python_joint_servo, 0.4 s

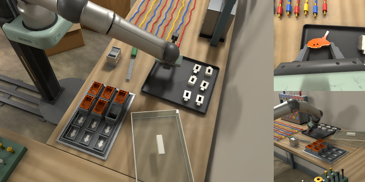R joints 30 71 44 68 -9 59 -99, 675 41 27, -6 57 -82, 99 10 0, 61. Torso joints 574. Base. Camera 774 -690 814, -19 54 -82, 94 35 2
arm.servo_j([0.521, 1.242, 0.771, 1.180, -0.156, 1.024, -1.726])
arm.gripper.move(0.061)
torso.move(0.574)
base.move(0.000, 0.000, 0.000)

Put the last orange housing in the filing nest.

arm.servo_j([0.508, 1.141, 0.730, 1.214, -0.116, 1.113, -1.553])
arm.gripper.move(0.057)
